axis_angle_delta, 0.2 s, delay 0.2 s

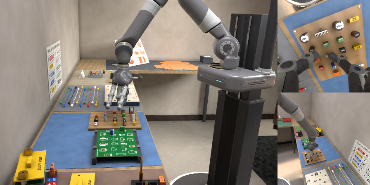R 539 -189 74, 3 3 -100, 67 74 5, 24, tips 0 -25 176, 30 125 157, 0 22 178, -30 121 161. Base. Camera 1043 994 518, -43 -85 -29, -90 44 3

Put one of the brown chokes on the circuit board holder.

position: -1.9 -3.2 -1.2; rotation: -0.04 0.01 -1.00 7.3; gripper: 2.4; thumb: 0.0 0.0 0.0; index: 0.0 0.0 0.0; middle: 0.0 0.0 0.0; ring: 0.0 0.4 -0.4
base: 0.0 0.0 0.0
